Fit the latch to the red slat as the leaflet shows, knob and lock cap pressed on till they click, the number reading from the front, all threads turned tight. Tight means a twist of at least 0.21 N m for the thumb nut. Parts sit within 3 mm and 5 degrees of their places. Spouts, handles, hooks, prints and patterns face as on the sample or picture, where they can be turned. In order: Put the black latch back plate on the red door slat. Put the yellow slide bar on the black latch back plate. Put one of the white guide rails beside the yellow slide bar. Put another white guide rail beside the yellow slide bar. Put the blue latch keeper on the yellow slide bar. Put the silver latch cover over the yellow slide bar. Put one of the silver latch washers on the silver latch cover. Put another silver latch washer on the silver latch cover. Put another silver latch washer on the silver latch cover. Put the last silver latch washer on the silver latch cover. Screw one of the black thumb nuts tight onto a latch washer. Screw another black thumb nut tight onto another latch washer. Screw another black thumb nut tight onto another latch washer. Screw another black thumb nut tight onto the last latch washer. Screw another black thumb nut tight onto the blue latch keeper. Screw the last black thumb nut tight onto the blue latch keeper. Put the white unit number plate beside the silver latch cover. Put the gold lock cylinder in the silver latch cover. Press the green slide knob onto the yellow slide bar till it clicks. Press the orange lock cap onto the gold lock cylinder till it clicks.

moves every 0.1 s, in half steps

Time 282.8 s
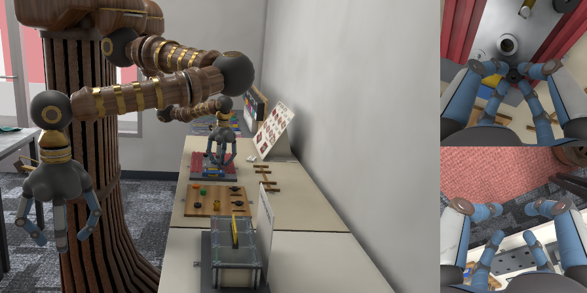C517 R419611433500600500592500538060t500460679i540500679m500540679r460500679e507522481 L506646674500600500523500597027t500523680i524500679m500476680r475500679e429603738

L500500502498520500500t500500499i495500500m500503500r505500500e507490512
L498500501500536500500i500500499m500501499r506500499
L498500501500566498500t500496499i497501499m501504498r503499499e530460545
L500500502498594500500t500490497i490501495m501512495r510499495
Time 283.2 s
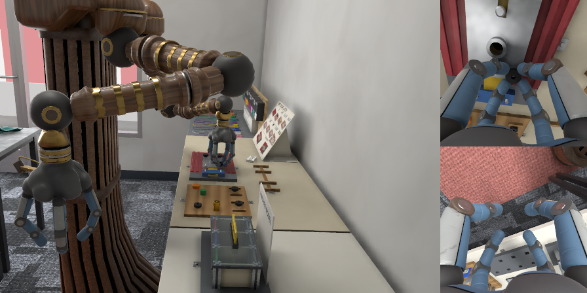C517 R419611433500600500592500538060t500460679i540500679m500540679r460500679e507522481 L506646674500600500558500581024t500522679i523499679m499478679r478501679e433598745

L497500503498604500500t500486494i482501491m501519491r517499491e552424565
L497498503498604500500t500484491i478501487m501523487r521500487
L498498501498604500500i479501488r520500488e554422549
L498498501500606500500
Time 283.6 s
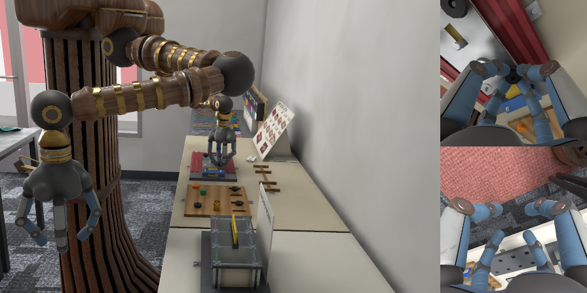C517 R419611433500600500592500538060t500460679i540500679m500540679r460500679e507522481 L506646674500600500599500514021t500520679i521499678m499479679r480501678e445581758

L498498501498606500500e557420537
L497498503498606501500
L499498504498604500500e554420524
L500498502498604500500
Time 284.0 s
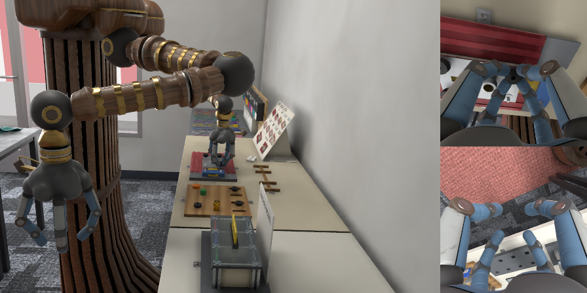C517 R419611433500600500592500538060t500460679i540500679m500540679r460500679e507522481 L506646674500600500579500438021t500520679i521499678m499479679r480501678e458563765

L499496504500604500500e555424510
L499498504500606500500
L500498502498606500500
L499496504498604500500e550422496
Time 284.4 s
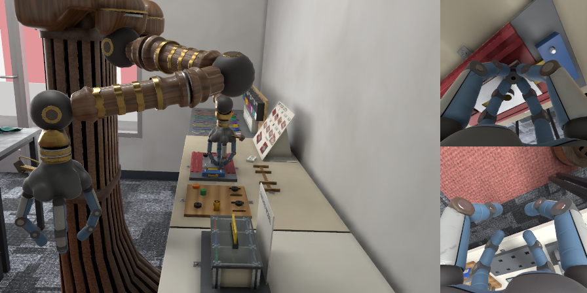C517 R419611433500600500592500538060t500460679i540500679m500540679r460500679e507522481 L506646674500600500509500400021t500520679i521499678m498479679r479501679e470545766

L499496504500604500500
L500498502500606500500i480501489r520498488e551428486
L500498502500606502500
L500496502500604502500
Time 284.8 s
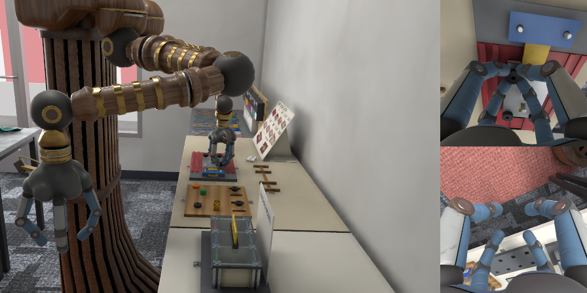C517 R419611433500600500592500538060t500460679i540500679m500540679r460500679e507522481 L506646674500600501435500424021t500520679i521499678m498479679r479501679e481529763

L500496502500604500500
L500496502498606500500e542434472
L500496502498606500500
L500496502500606500500t500484491r519498489
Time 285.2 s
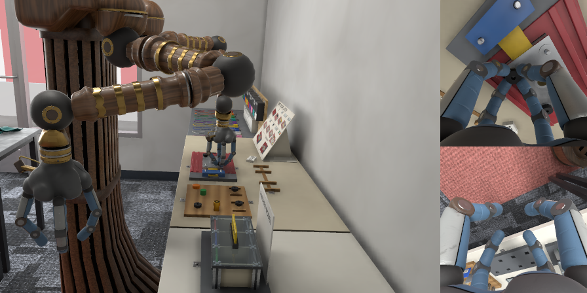C517 R419611433500600500592500538060t500460679i540500679m500540679r460500679e507522481 L506646674500600500400500495021t500520679i521499679m499479679r480501678e491514756

L500498502500606500500
L500496502500604500500
L500496502500604500500
L500496502500604500500
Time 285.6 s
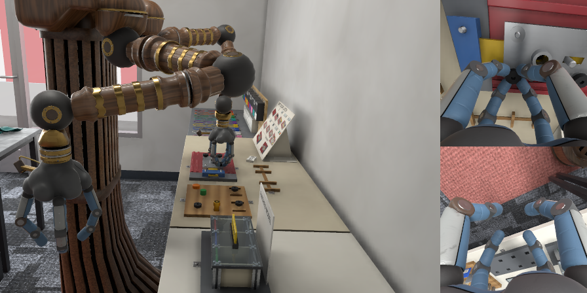C517 R419611433500600500592500538060t500460679i540500679m500540679r460500679e507522481 L506646674501600500427501568021t500520679i521499679m499479679r480501678e501500745

L500496502500600500500
L500496502500594500500e531456444
L500496502500564500500e516478469
L500496502500526500500
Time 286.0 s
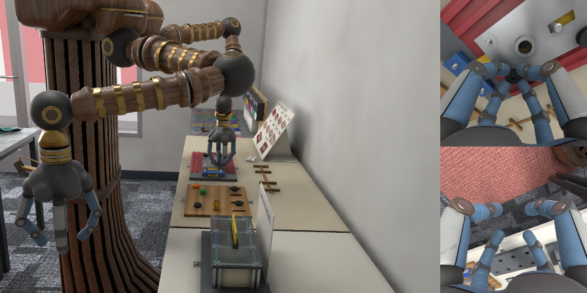C517 R419611433500600500592500538060t500460679i540500679m500540679r460500679e507522481 L506646674500600500475500597021t500520679i521499679m499479679r480501678e507491735

hold
hold
L498496501500496500500t500485492i482501490m502520489r517498491e496504507
L498494501500494500500t500493496i492500496m501509495r508499496e489512520
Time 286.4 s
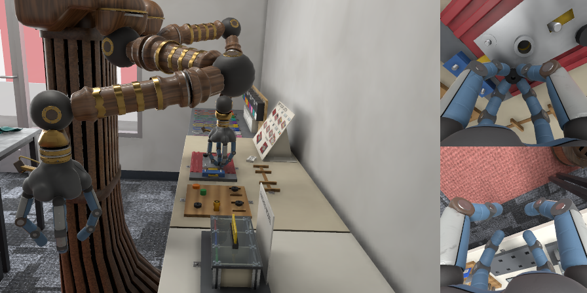C517 R419611433500600500592500538060t500460679i540500679m500540679r460500679e507522481 L506646674500600500475500597022t500520679i521499679m499479679r480500679e507492735

L498494501500494498500t500501500i500499500m499500500r500501500e489514520
L498496501500490498500t500501500i501500500m499499500r499500500e488516522
L498496501500478500500t500502500i501500500m499499500r498500500
L498498501500462500500t500501499i501500499m500498499r498500499
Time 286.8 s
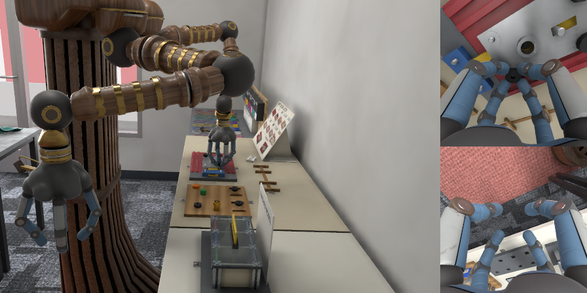C517 R419611433500600500592500538060t500460679i540500679m500540679r460500679e507522481 L506646674500600500462500593027t500523679i524499680m499476680r477500679e504495740

L498500501500434500500t500503499i503500499m500497499r496500499
L498500501500408500500t500506500i506500499m500494499r494500500e463556555
L498500501500396500500t500506500m501495500
L498500501500394498500t500503500i503500500m501497500
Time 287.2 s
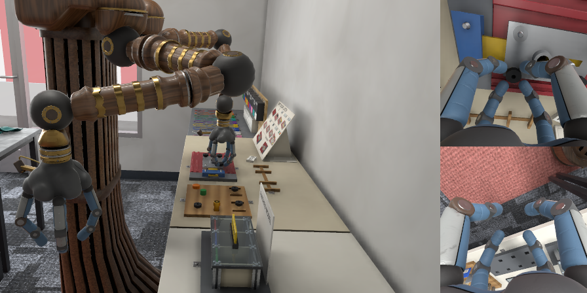C517 R419611433500600500592500538060t500460679i540500679m500540679r460500679e507521481 L506646674500600500412500547038t500529679i529499678m500471679r472500679e497506751

L498500501500396498500
L498500501500396498500e452572543
L498500501500394498500
L498500501498394500500
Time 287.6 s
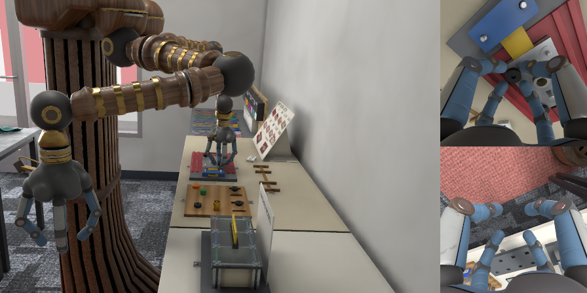C517 R419611433500600500592500538060t500460679i540500679m500540679r460500679e507522481 L506646674500600501402500478038t500529679i529499678m500471679r471500679e487521760

L500500502498396500500
L500500502500396498500e451576521
L498500501502394499500
L496500501500394500500
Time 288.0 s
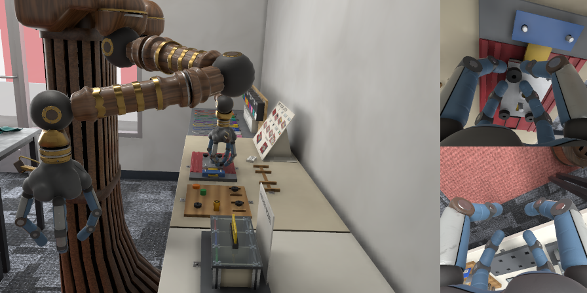C517 R419611433500600500592500538060t500460679i540500679m500540679r460500679e507522481 L506646674499600500458500409038t500529679i529499678m500471679r471500679e475537765

L498500500500396498500e449576508
L498500500500396498500
L498500501500394500500e447578497
L498500501500396500500
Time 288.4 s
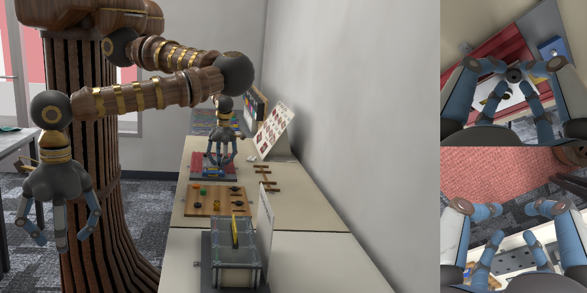C517 R419611433500600500592500538060t500460679i540500679m500540679r460500679e507522481 L506646674499600500537500407038t500529679i529499678m500471679r471500679e463554766

L498500501502406500500e454574486
L498500501502416499500e467556485
L498500500502414499500
L498498500500406500500
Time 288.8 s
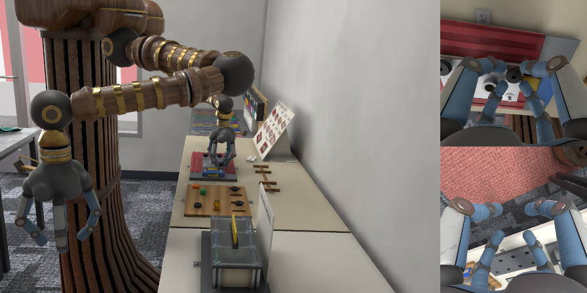C517 R419611433500600500592500538060t500460679i540500679m500540679r460500679e507522481 L506646674499600500587501452038t500529679i529499678m500471679r471500679e454568763

L498500501500398500500
L498500501500396498500
L498500500502396499500e450580454
L498500500502394500500
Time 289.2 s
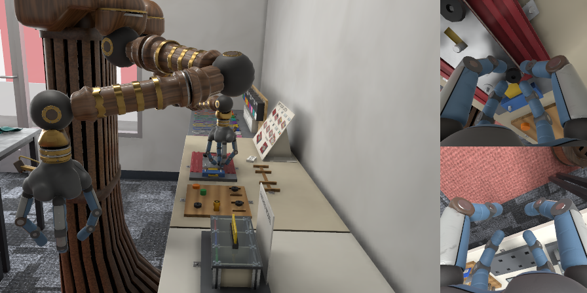C517 R419611433500600500592500538060t500460679i540500679m500540679r460500679e507522481 L506646674500600499596500529038t500529679i529499678m500471679r471500679e442584756

L498500501502394500500e450580438
L500500502502396500500
L498500500502396500500e455574425
L498500501502394500500
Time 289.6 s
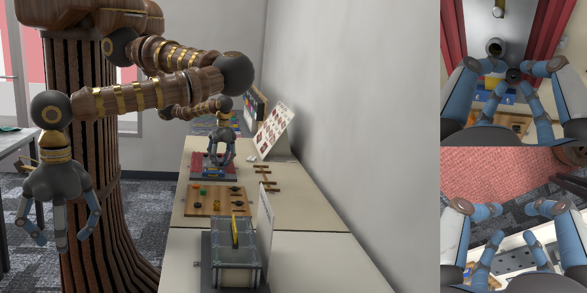C517 R419611433500600500592500538060t500460679i540500679m500540679r460500679e507522481 L506646674500600499545501589038t500529679i529499678m500471679r471500679e430601741

L498500501502414499500e468554430
L498500501502458499500
hold
L500500502
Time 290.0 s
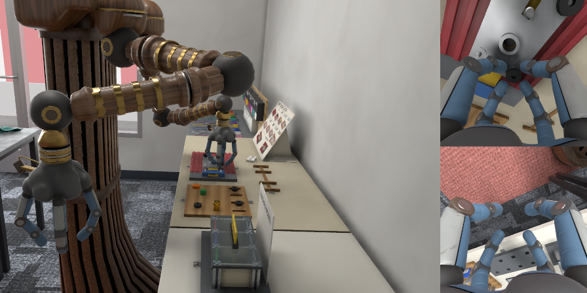C517 R419611433500600500592500538060t500460679i540500679m500540679r460500679e507522481 L506646674500600500517500599038t500529679i529499678m500471679r471500679e426608732

hold
Lt500495500i496501500m500505500r505500500
L498502501498504500500e507490514
L498504501498506500500t500495500i496500500m500505500r505500500e512482526
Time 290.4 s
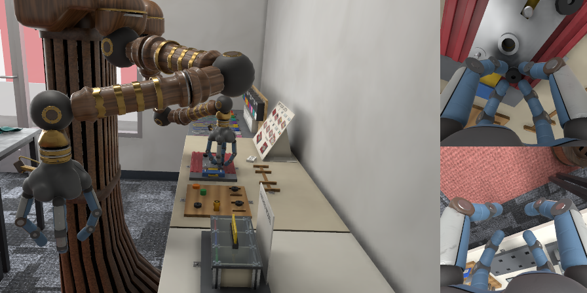C517 R419611433500600500592500538060t500460679i540500679m500540679r460500679e507522481 L506646674500600500519500598030t500525679i526500678m500475679r475500679e426607733

L498504501500506500500t500495500i496500500m500505500r505500500e514480526
L498500501500514500500t500495500i496500500m500505500r505500500e511488515
L498500501500526500500t500501500i496500500m500500499r502500500e510490511
L498500501500548500500t500497499i497500499m500505498r504500498
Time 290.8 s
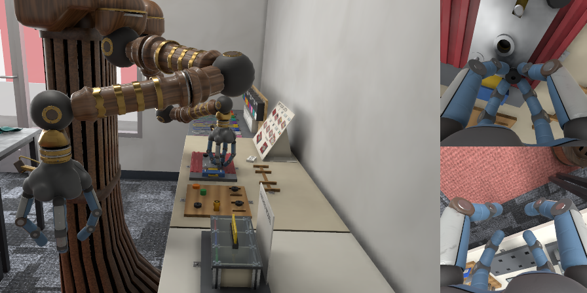C517 R419611433500600500592500538060t500460679i540500679m500540679r460500679e507522481 L506647674500600500534500594027t500523679i523500679m500477679r478501680e428604738

L498500501498580500500t500491495i489500494m501513493r513499493e537450557
L499500504498600500500t500484492i481501489m501521489r521499488
L499498504498606500500t500483490i479501487m501522487r523499486e554424565
L497498503500606500500t500484491r522499487
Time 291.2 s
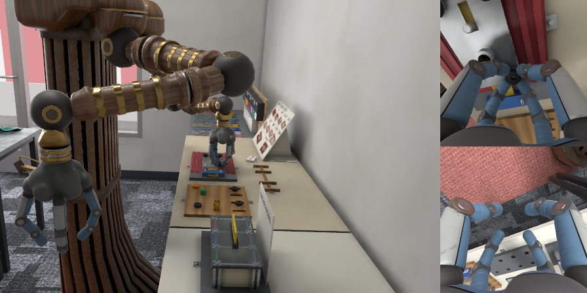C517 R419611433500600500592500538060t500460679i540500679m500540679r460500679e507522481 L506647674500600500589500545022t500520678i521499678m500479678r480500678e438590752

L498498501498606500500i480502488m501522487e557420552
L498496501498606500500t500485492i480502489
L499496504498606500500e557418537
L499498504500606500500
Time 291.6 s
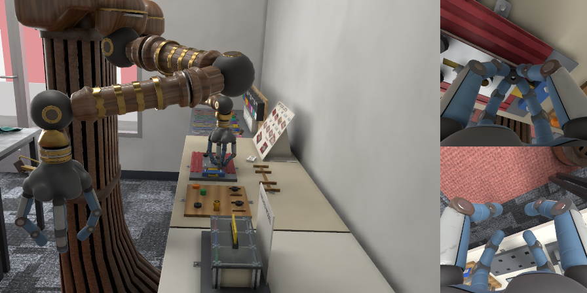C517 R419611433500600500592500538060t500460679i540500679m500540679r460500679e507522481 L506647674500600500597500476022t500520678i521499678m499479678r480500678e451572762

L499496504500606500500e558420523
L499496504498606501500
L499496504498606501500
L500496502498606500500e556418506
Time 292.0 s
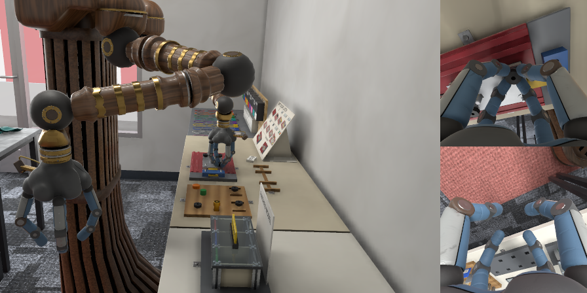C517 R419611433500600500592500538060t500460679i540500679m500540679r460500679e507522481 L506647674499600500540501408022t500520678i521499678m499479678r480500678e464554766

L500496502500606500500
L500496502500606500500i480503488e552426497
L500496502498606500500
L500496502498606500500
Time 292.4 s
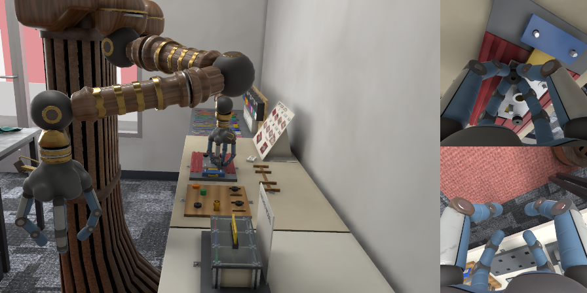C517 R419611433500600500592500538060t500460679i540500679m500540679r460500679e507522481 L506647674500600501461500408022t500521678i521499677m499479678r480501678e476537765

L500496502500606500500
L500496502500608500500e552428474
L500496502500608500500i481504489m503521488r522497487
L500496502498606500500
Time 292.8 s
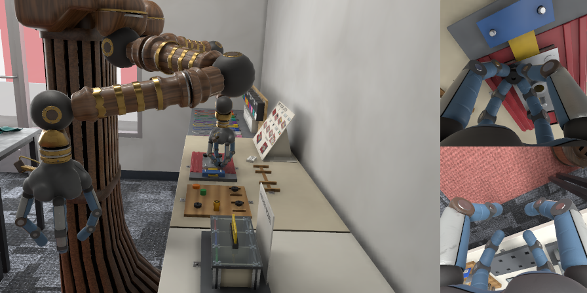C517 R419611433500600500592500538060t500460679i540500679m500540679r460500679e507522481 L506647674500600501410501457021t500521678i521499677m498479678r480502678e487521759

L500496502500606500500
L500496502500608500500
L500496502500608500500t500484491i481507489m506521488r522494487e545434452
L500496502500588500500i481510489m508521488r522492487
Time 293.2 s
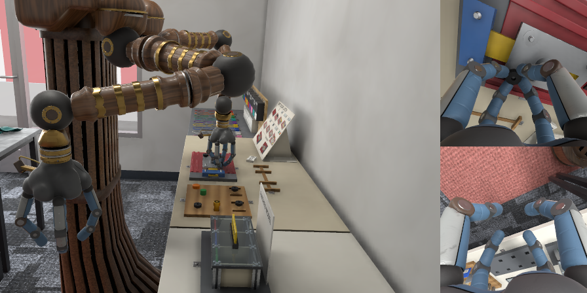C517 R419611433500600500592500538060t500460679i540500679m500540679r460500679e507522481 L506647674501600500409500542022t500521679i520495677m494480678r480505678e497507750

L500496502500546500500i482512489m510521488r522491487
Li482514489m512521488r522489487
Li481516489m513520489r521487488
hold
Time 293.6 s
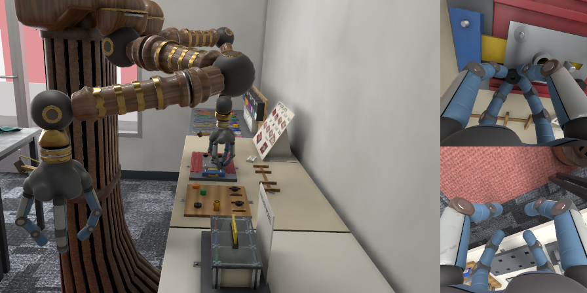C517 R419611433500600500592500538060t500460679i540500679m500540679r460500679e507522481 L506647674500600500415500552021t500521679i522494678m495480678r482506678e500503747

L498496500500522500500t499483490i479518487m513520488r519485488
L498496500500564500500
L496496499500576500500t499484490m515520488r518483488
L496496499500546500500
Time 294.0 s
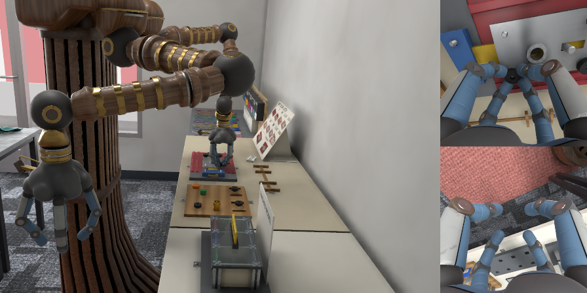C517 R419611433500600500592500538060t500460679i540500679m500540679r460500679e507522481 L507647674500600500440500580020t500520678i522493678m495480678r482506677e504497741

hold
Lt499484491m517519489
hold
Lt499491495i487511493m508512494r510491494e500502502
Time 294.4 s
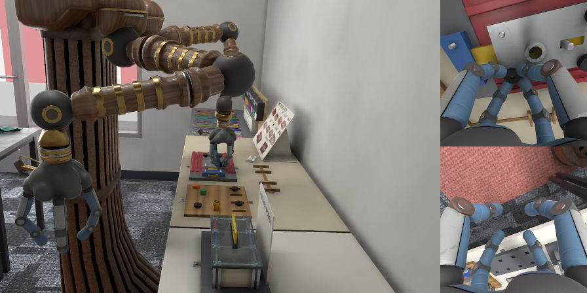C517 R419611433500600500592500538060t500460679i540500679m500540679r460500679e507522481 L507647674500600500442500581020t500520678i523493678m495480678r482506677e504496740

Lt500499500i499501500m501501500r501499500e496506509
Lt500501500i501500500m500499500r499500500e493510513
Lt500501500i502501500m501498500r499499500e490516516
Lt500502499i502502500m502498499r498498499e490516516
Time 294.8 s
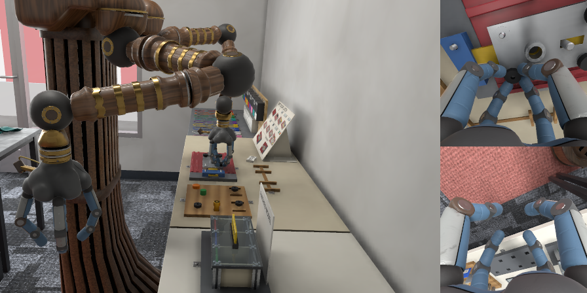C517 R419611433500600500592500538060t500460679i540500679m500540679r460500679e507522481 L506647674500600500443500582025t500523679i524492678m494478678r480507678e502499743

Lt500502499i503501500m502498499r498498499e490516516
L498498501t500505500i505503501m503494500r493496500
L498498501i504505501m505493501r492495501e496504507
Li502505501r493494501e497506505
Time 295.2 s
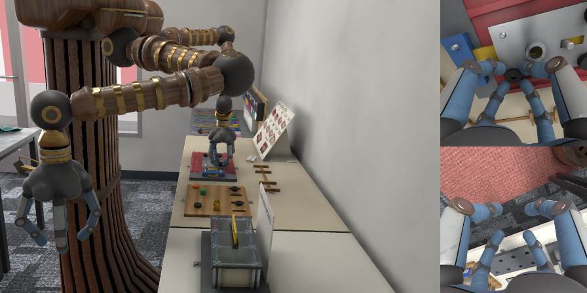C517 R419611433500600500592500538060t500460679i540500679m500540679r460500679e507522481 L506646674500600500443500582036t500528679i529497679m498472678r473503678e501501746

Li500504500m503498501r497497501
Lt500501500i500502500
L500492502t500504500i503501500m501497500r497499500
L498478501i503501500
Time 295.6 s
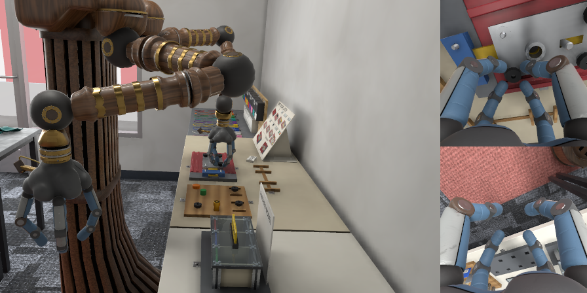C517 R419611433500600500592500538060t500460679i540500679m500540679r460500679e507522481 L506645674500600500443500582041t500530679i530499679m500470679r470500679e500501746

L497466497500496500500m500498500
L493464486500486500500e495488505
L489468468500474500500e489526518
L488476449500464500500e500550508
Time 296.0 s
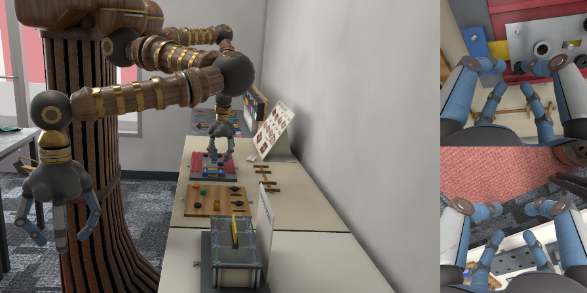C517 R419611433500600500592500538060t500460679i540500679m500540679r460500679e507522481 L505638669500600501432500573044t500532679i531500679m500468679r468500678e498500748

L484486432498454500500e518558486
L482494417500444500500e533570467
L482498409500436500500e536584457
L480500408500430500500
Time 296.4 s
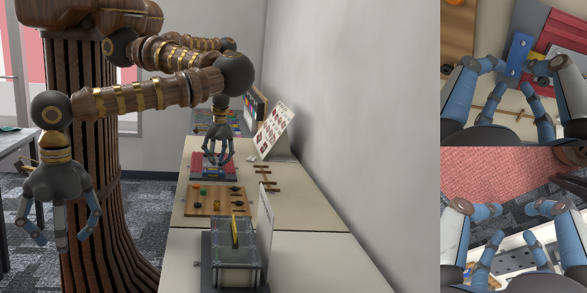C517 R419611433500600500592500538060t500460679i540500679m500540679r460500679e507522481 L502636650500600501407500536044t500532679i532500679m500468679r468500678e504515743

L479498412500428500500
L479500414499428498500
L481500415499428498500
L481500415498426500500e519586435
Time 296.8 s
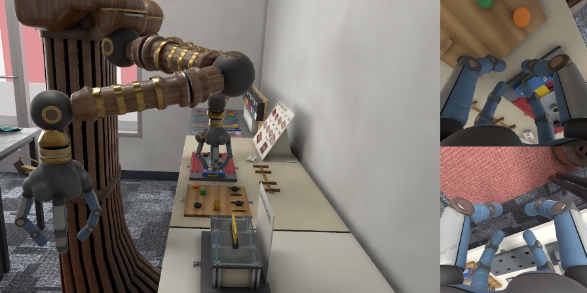C517 R419611433500600500592500538060t500460679i540500679m500540679r460500679e507522481 L498637630500600501402500481044t500532679i532500679m500468679r468500678e511533730

L481500415500426500500e515586432
L481500415500426500500e511584426
L481500415499426498500
L480500416499426498500
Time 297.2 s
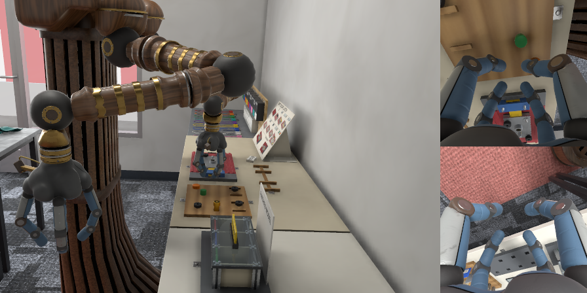C517 R419611433500600500592500538060t500460679i540500679m500540679r460500679e507522481 L494637611500600501428500431044t500532679i532500679m500468679r468500678e513551714

L480500416499426498500e507554415
L479500414498428500500e506546411
L480500410498428500500e499552409
L482500411500430498500e491556407
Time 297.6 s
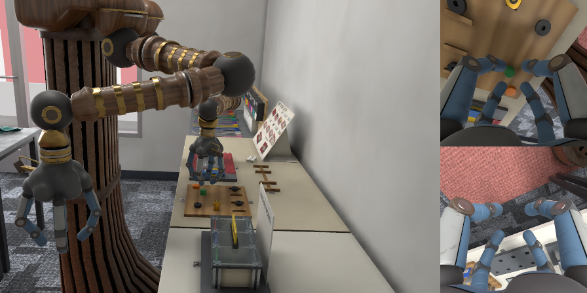C517 R419611433500600500592500538060t500460679i540500679m500540679r460500679e507522481 L490637591499600501475500403044t500532679i532500679m500468679r468500678e514563694

L481502413500434498500
L480508416499440498500
L483514430499450498500
L487522447499462498500
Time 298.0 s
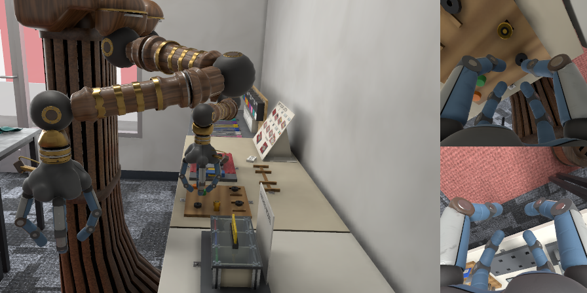C517 R419611433500600500592500538060t500460679i540500679m500540679r460500679e508522481 L487639573499600501518502402044t500532679i532500679m500468679r468500678e511573676

L492528467496472499500
L495530486496482499500
L499524498499488498500
hold
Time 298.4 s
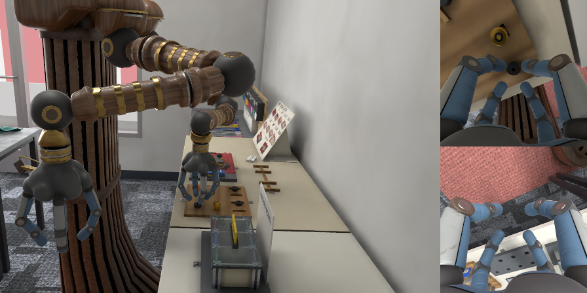C517 R419611433500600500592500538060t500460679i540500679m500540679r460500679e508522481 L486645570500600501531501405044t500532679i532500679m500468679r468500678e508578672

L500502502498500500500
L499498504
L497498503e496506499
hold
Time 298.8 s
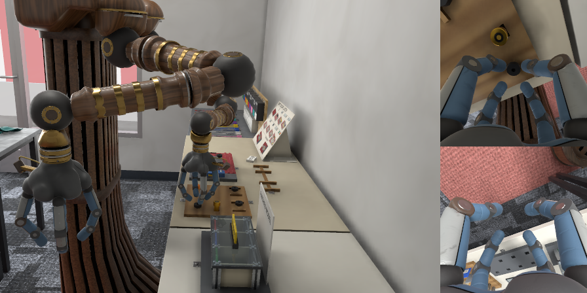C517 R419611433500600500592500538060t500460679i540500679m500540679r460500679e508522481 L486645570500600500530500405044t500532679i532500679m500468679r468500678e507579672

hold
L498504501
L497512503
L497518503
